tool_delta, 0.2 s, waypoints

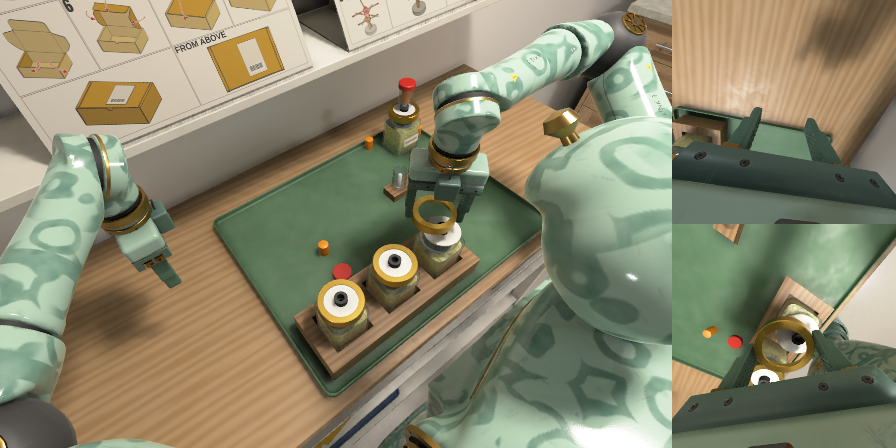R 153 485 398, -1 100 0, 99 1 -15, 76. L -294 482 300, -1 100 -1, -59 0 81, 60. Base. Camera 662, -3 79 61, 100 4 0

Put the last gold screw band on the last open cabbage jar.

R496520507499499500490 L500500500
